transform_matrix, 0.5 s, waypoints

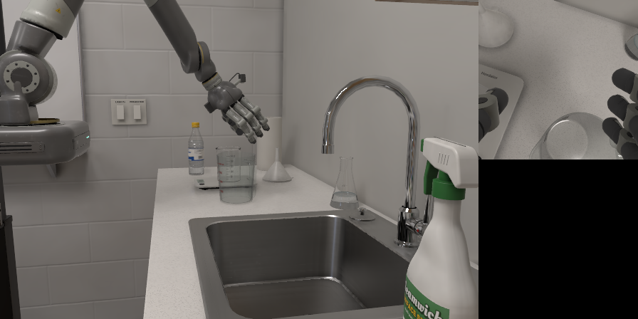R 623 239 1124, 60 13 -79, 27 -96 5, 107, tips 0 -66 176, 30 64 178, 0 65 178, -30 64 178. Camera 369 -994 1229, 18 97 -16, 98 -18 0
matrix: 0.755 0.273 0.597 0.623 0.243 -0.961 0.132 0.239 0.610 0.046 -0.791 1.124; gripper: 0.107; thumb: 0.000 -0.066 0.176; index: 0.030 0.064 0.178; middle: 0.000 0.065 0.178; ring: -0.030 0.064 0.178

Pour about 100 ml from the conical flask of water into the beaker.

matrix: 0.748 -0.063 0.661 0.713 -0.020 -0.997 -0.072 0.167 0.664 0.041 -0.747 1.111; gripper: 0.110; thumb: 0.000 -0.068 0.176; index: 0.030 0.065 0.178; middle: 0.000 0.066 0.178; ring: -0.030 0.065 0.178
